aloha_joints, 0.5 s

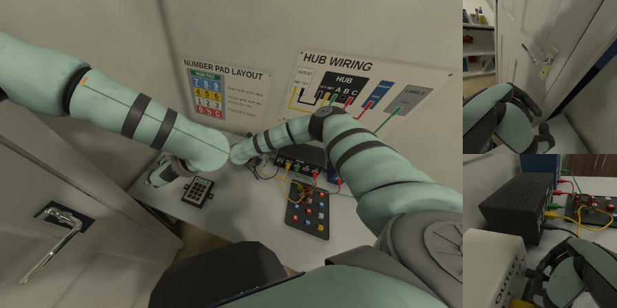R joints 79 39 -107 86 95 -104 -100, 501 -271 40, 64 -27 -72, -64 -70 -31, 1, tips 13 29 90, 15 48 93, 5 38 52. L joints 120 24 -105 115 147 -128 -51, 380 106 277, 76 36 -54, 59 -72 37, 5, tips 14 -27 90, 15 -52 92, 5 -36 62. Torso joints 297. Base. Head -15 47. Camera 105 -20 621, 61 -18 -78, -26 -97 2
[2.096, 0.426, -1.836, 2.000, 2.566, -2.236, -0.897, 0.06, 0.014, -0.027, 0.090, 0.015, -0.052, 0.092, 0.005, -0.036, 0.062, 1.375, 0.683, -1.873, 1.507, 1.652, -1.819, -1.744, 0.01, 0.013, 0.029, 0.090, 0.015, 0.048, 0.093, 0.005, 0.038, 0.052, 0.297, 0.000, 0.000, 0.000, -0.261, 0.818]

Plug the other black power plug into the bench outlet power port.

[2.095, 0.424, -1.837, 1.995, 2.567, -2.238, -0.899, 0.07, 0.014, -0.026, 0.090, 0.015, -0.053, 0.092, 0.005, -0.036, 0.062, 1.370, 0.665, -1.847, 1.410, 1.740, -1.827, -1.766, 0.00, 0.019, 0.054, 0.070, 0.022, 0.023, 0.069, 0.005, 0.038, 0.053, 0.297, 0.000, 0.000, 0.000, -0.260, 0.818]
